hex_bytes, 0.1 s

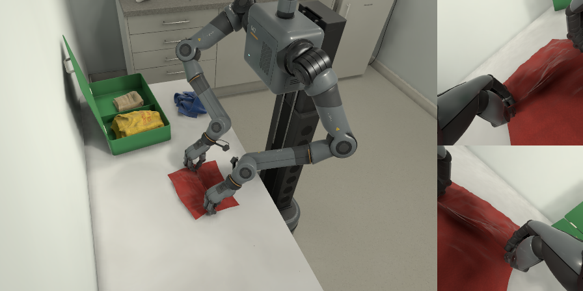R -46 1090 965, -2 100 -1, -92 -2 -38, 0, tips 17 42 122, 24 57 124, 6 59 124, -13 55 121. L 37 1091 771, -2 100 -1, 92 2 38, 0, tips 17 -42 121, 25 -58 123, 6 -60 123, -13 -57 121. Base. Camera 1106, 4 70 71, 100 -5 0

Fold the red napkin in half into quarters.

7FF8007EE800800800FFF8008008008008008008008008008008008007FC7FE7EF800800800FFF800800800800800800800800800800800800800800800
